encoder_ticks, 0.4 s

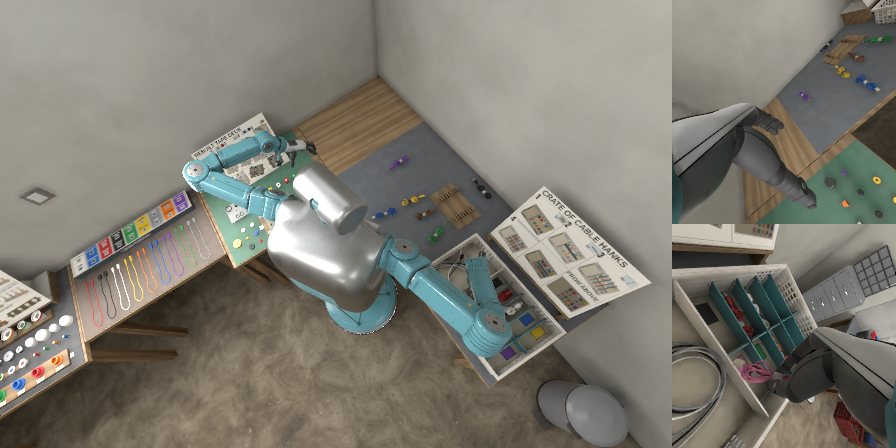R joints 65 119 -103 135 59 -78 132, 105 -509 160, -11 28 -95, -36 -91 -23, 3, tips 15 33 124, 16 56 126, 7 45 62. L joints 44 107 -45 133 99 -41 -4, 348 346 308, 0 0 -100, -83 56 0, 96, tips 15 12 123, 21 -106 124, 4 -106 125. Torso joints 375. Base. Camera -209 -330 1450, 27 32 -91, 45 -88 -17
2793,3407,878,3590,2725,1165,3551,3,15,33,124,16,56,126,7,45,62,2547,3261,1539,3566,3171,1581,2007,96,15,12,123,21,-106,124,4,-106,125,375,0,0,2048

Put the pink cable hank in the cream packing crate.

2769,3282,752,3502,2651,1222,3769,0,17,43,121,18,46,122,7,45,63,2546,3261,1539,3566,3171,1581,2007,96,15,12,123,21,-106,124,4,-106,125,375,0,0,2048
